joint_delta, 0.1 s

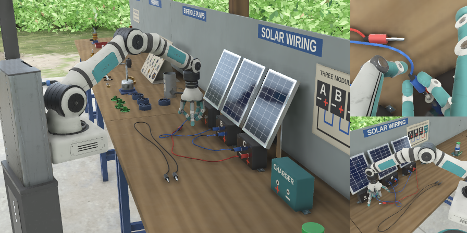R joints -17 56 63 0 61 32, 722 201 49, 0 0 -100, 96 -26 0, 23, tips 0 -16 145, 98 -32 141, 14 16 146, -14 16 146, -98 -32 141. Torso joints 679. Base. Camera -403 -1512 719, 49 82 -31, 85 -52 -3

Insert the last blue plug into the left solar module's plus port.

R486460575450408554497i500500500m498500499r503499499l500500500 B500500500
